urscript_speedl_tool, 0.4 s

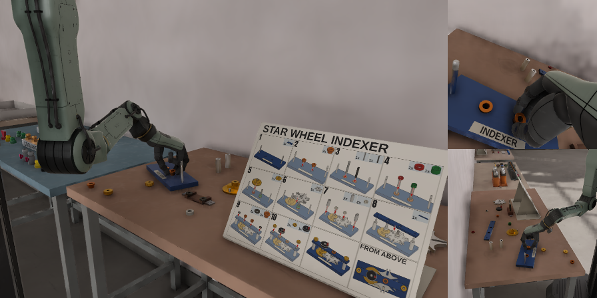R -185 404 1177, 4 99 14, 93 -9 37, 15, tips 19 38 148, 32 71 150, 9 73 150, -14 52 67. Base. Camera 442, 0 27 96, 100 1 0

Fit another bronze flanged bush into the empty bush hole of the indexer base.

speedl(in_tool([-0.006, -0.004, -0.001, 0.00, 0.00, 0.00]), a=5)
rq_move(255)
set_thumb([0.000, 0.000, 0.000])
set_index([0.000, 0.000, 0.000])
set_middle([0.000, 0.000, 0.000])
set_ring([0.000, 0.000, 0.000])
set_base([0.000, 0.000, 0.000])
